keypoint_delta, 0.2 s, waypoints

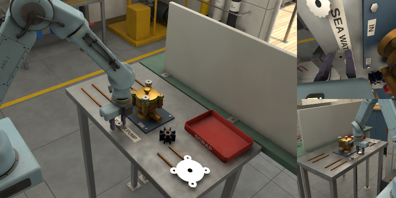R -65 698 785, 0 100 0, 78 0 63, 34. Base. Camera 717, 3 60 80, 100 -4 0

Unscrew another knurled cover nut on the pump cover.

R501494500495501497504501505 B500500500
